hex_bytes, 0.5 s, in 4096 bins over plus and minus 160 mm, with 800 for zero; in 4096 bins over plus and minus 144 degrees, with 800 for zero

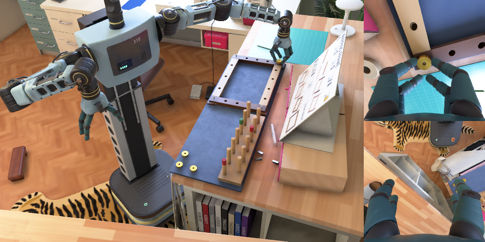R -349 831 887, 0 100 0, 79 0 62, 112, tips 19 -66 131, 19 66 131, -19 66 131, -19 -66 131. L 411 1080 1559, 0 100 0, -77 0 63, 23, tips 19 19 130, 19 -20 131, -19 -10 128, -19 11 128. Base. Camera 2049, -6 69 73, 100 9 0

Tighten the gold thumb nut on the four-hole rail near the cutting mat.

80080080080080080000080080080080080080080080080080080080087A72A801800805B8AF187FC79D7D88008967B480088D7BE8007737BE800800800
